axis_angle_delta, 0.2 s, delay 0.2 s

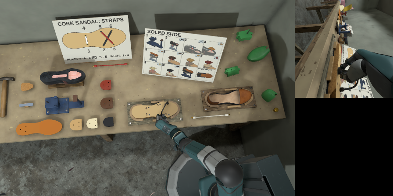R 203 -480 52, -22 -71 -66, 78 -54 32, 0, tips 8 39 123, 24 52 126, 6 44 68. Base. Camera 382 -213 1482, -10 -26 -96, -94 33 0

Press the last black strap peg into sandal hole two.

position: 0.0 -0.1 -0.8; rotation: 0.93 0.32 -0.19 0.7; thumb: 0.8 0.5 0.0; index: -0.6 -0.9 -0.3; middle: 0.0 -0.1 0.2
base: 0.0 0.0 0.0
